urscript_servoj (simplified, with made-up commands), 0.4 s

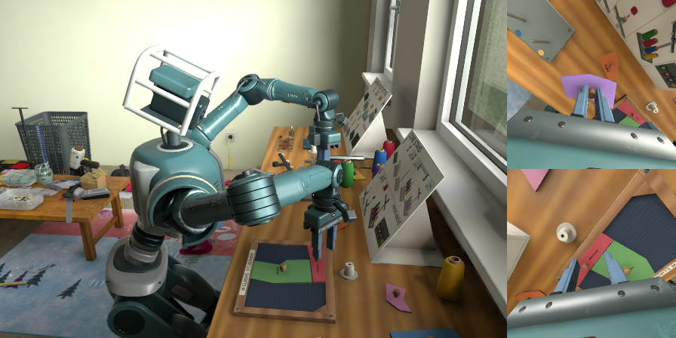R joints -40 126 46 117 -66 78 -76, 392 -258 80, 1 0 -100, -82 -57 -1, 46. L joints 129 13 -114 77 -50 88 -110, 480 47 183, 0 0 -100, 27 -96 0, 13. Torso joints 253. Base. Camera 87 -1154 676, 13 92 -37, 99 -15 -2
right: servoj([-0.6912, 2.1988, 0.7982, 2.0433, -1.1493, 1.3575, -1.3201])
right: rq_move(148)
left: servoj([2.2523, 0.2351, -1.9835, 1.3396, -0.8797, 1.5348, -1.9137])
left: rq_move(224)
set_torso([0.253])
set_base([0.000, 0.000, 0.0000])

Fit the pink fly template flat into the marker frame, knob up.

right: servoj([-0.7006, 2.2092, 0.6969, 1.8036, -1.1281, 1.3633, -0.9189])
left: servoj([2.2532, 0.2334, -1.9831, 1.3372, -0.8791, 1.5368, -1.9142])
left: rq_move(255)
